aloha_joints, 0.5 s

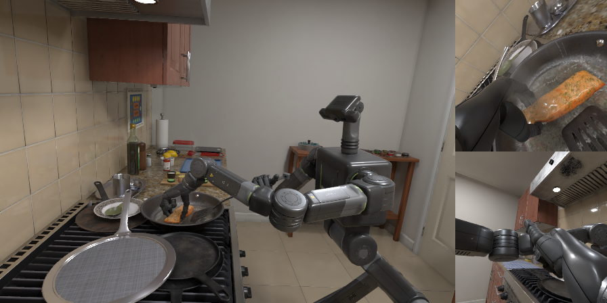R joints 41 13 -46 119 63 -27 11, 367 160 1065, -5 93 -35, 46 34 82, 0, tips 65 95 80, 23 46 56, 5 41 54, -12 40 51, -29 41 57. L joints 89 19 -69 60 63 -68 19, 689 91 966, 1 0 -100, -94 35 -1, 33, tips 15 -19 124, 24 -67 125, 6 -67 125, -10 -42 56, -22 -41 51. Torso joints 243. Base. Camera 597 1025 1417, -9 -97 -22, -100 7 6
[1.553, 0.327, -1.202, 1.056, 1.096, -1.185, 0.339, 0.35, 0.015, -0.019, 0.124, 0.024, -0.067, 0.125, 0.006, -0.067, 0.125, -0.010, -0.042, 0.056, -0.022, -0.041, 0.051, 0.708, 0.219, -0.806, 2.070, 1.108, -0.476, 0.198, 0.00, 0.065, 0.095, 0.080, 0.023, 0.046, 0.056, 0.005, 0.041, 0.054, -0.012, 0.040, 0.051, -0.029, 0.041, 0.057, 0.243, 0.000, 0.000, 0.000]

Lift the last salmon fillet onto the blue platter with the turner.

[1.557, 0.323, -1.201, 1.052, 1.097, -1.189, 0.339, 0.18, 0.016, -0.033, 0.122, 0.023, -0.060, 0.124, 0.006, -0.061, 0.124, -0.011, -0.043, 0.056, -0.021, -0.041, 0.051, 0.709, 0.220, -0.806, 2.071, 1.108, -0.477, 0.197, 0.00, 0.065, 0.095, 0.080, 0.023, 0.049, 0.056, 0.005, 0.045, 0.052, -0.012, 0.042, 0.048, -0.029, 0.042, 0.056, 0.243, 0.000, 0.000, 0.000]
